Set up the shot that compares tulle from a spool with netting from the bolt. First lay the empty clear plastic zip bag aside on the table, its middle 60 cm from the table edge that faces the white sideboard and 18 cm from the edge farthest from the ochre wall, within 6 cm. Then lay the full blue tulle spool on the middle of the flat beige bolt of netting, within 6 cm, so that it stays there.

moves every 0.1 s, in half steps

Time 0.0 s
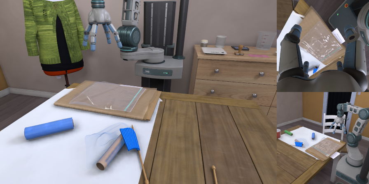C526 R455537461500600500597500478160t500407658i593500658m500593658r407500658e493470523

Rt500501500i499500500m500499500r501500500
R500504498500504500500t500512500i488500500m500488500r512500500
R499510496500508500500
R497518495500516500500t500511499i489500499m500489499r511500499
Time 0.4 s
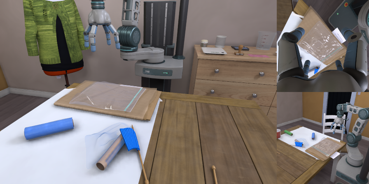C526 R455538461500600500597500475149t500416658i584500658m500584658r416500658e493470523

R494526493500524500500t500510499i490500499m500490499r510500499
R494534491500530500500t500511500i489500500m500489500r511500500
R493538489500532500500t500513500i488500500m500488500r512500500
R493540489500536500500t500513500i488500500m500488500r512500500
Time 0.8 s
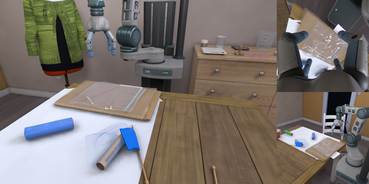C526 R454546459500600500588500453120t500432657i570500658m500570658r430500658e492469520

R493542489500536500500t500512500i488500500m500488500r512500500
R493542489500536500500t500512500i488500500m500488500r512500500
R493540489500536502500t500511500i488500500m500488500r512500500
R493540489500536502500t500505500i490500500m500490500r510500500
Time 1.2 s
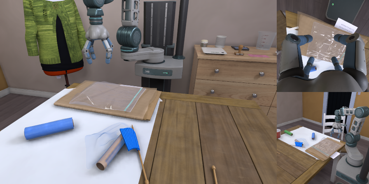C526 R452555457500600500572500431091t500446657i557500658m500557658r443500658e491469515

R493540487500536500500t500504500i495500500m500495500r505500500
R490546486500534500500
R490552484498528500500t500507499i492500499m500492499r508500499
R487558481499520502500t500501500i498500500m500498500r502500500
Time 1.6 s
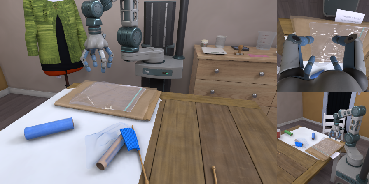C526 R450565453500600500554500416080t500451657i550500657m500550657r450500657e488468507

R486560477500510502500t500499500
R486556477
R489542482
R494522491498500500500
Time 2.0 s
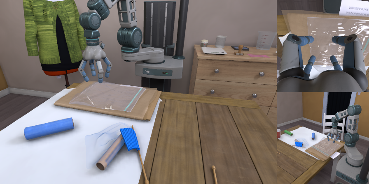C526 R448576449500600501552501415083t500449657i551500658m500551658r449500658e482469497

R497508497
hold
R500500500
hold
R500508500
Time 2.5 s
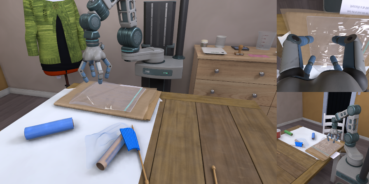C526 R447576449500600500552500415083t500449657i551500658m500551658r449500658e482469497

R500520500
R500534500
R502542500
R502540500
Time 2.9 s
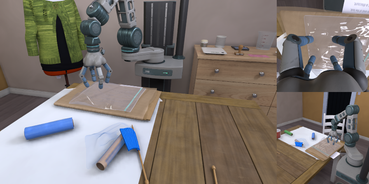C526 R448584449500600500552500415083t500449657i551500658m500551658r449500658e479470493

R500534500
R500522500
hold
hold
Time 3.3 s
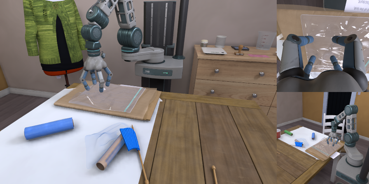C526 R448588449500600500552500415083t500449657i551500658m500551658r449500657e477471490

Rt500501500i499500500m500499500r501500500
R500502500500498500500t500505500i495500500m500495500r505500500
hold
Rt500505500i495500500m500495500r505500500
Rt500505500i495500500m500495500r505500500
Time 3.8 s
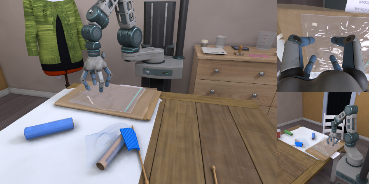C526 R448588449500600500553500415075t500453657i547500658m500547658r453500657e477471490

Rt500505500i495500500m500495500r505500500
R500500500t500505500i495500500m500495500r505500500
Rt500505500i495500500m500494500r505500500
Rt500505500i495500500m500494500r505500500
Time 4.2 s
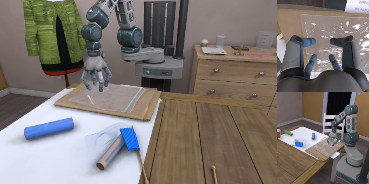C526 R448588449500600500553500415065t500459657i542500658m500543658r457500658e477471490

Rt500505500i494500500m500494500r505500500
Rt500505500i494500500m500494500r505500500
Rt500505500i494500500m500494500r506500500
Rt500505500i494500500m500494500r506500500
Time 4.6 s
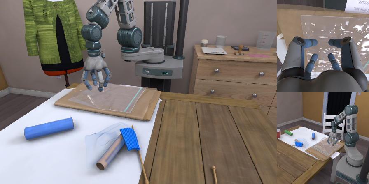C526 R448588449500600500553500415054t500464658i537500658m500537658r462500658e477471490

Rt500505500i493500500m500493500r506500500
Rt500506499i493500499m500493499r506500499
Rt500506499i493500499m500493499r507500499
Rt500505500i494500499m500493499r507500499
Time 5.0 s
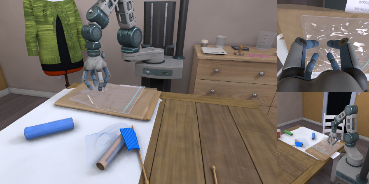C526 R448588449500600500553500415044t500469657i530500658m500532658r466500658e477471490

Rt500505500i494500499m500493499
Rt500505500i494500499m500494499r507500499
Rt500506499i493500499m500494499r503500499
Rm500494499
Rt500506500i493500499m500494500r502500499
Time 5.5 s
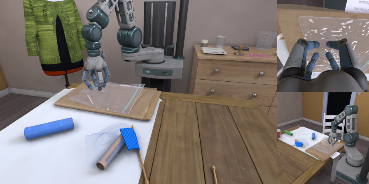C526 R448588449500600500553500415033t500474658i528500659m500527658r466500659e477471490

Rt500501500i492500499
Ri497500499m500493499
Rt500507497i489500496m500490496r510500497
Rt500514494i479500490m500480490r522500492
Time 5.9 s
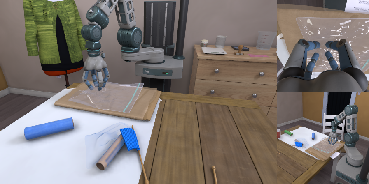C526 R448588449500600500553500415026t500477657i523500658m500523658r470500658e477471490

Rt500521490i470500483m500471483r531500485
Rt500518491i473500484m500473484r529500485
hold
Rr519500489
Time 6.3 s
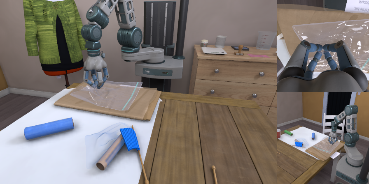C526 R448588449500600500553500415008t500486654i514500654m500514653r484500652e477471490

Rt500512494r517500491
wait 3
Ri479500487
hold
hold
R500494500
